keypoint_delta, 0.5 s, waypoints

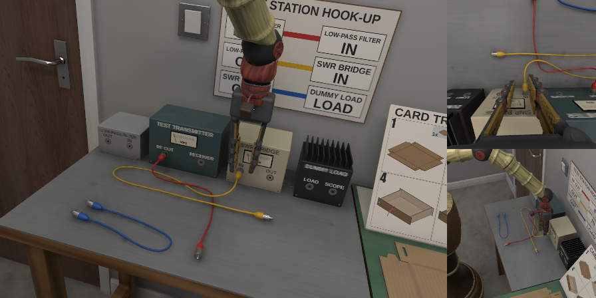R 93 398 699, 0 100 0, -98 0 21, 30. Camera 495, 5 46 88, 99 -11 0

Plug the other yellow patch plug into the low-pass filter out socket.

R516502468485501473516500527
